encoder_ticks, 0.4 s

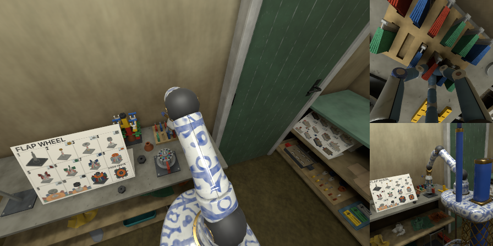R joints -12 44 -15 93 17 37 74, 607 14 51, 15 1 -99, 7 -100 0, 7, tips 0 -15 145, 7 7 143, -7 6 143. Torso joints 582. Base. Camera 17 127 748, 67 -21 -72, -30 -96 0
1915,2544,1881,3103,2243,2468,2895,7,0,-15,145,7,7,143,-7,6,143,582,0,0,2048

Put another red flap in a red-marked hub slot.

1914,2509,1878,3096,2226,2513,2879,0,0,0,137,-3,-5,135,1,-4,136,582,0,0,2048
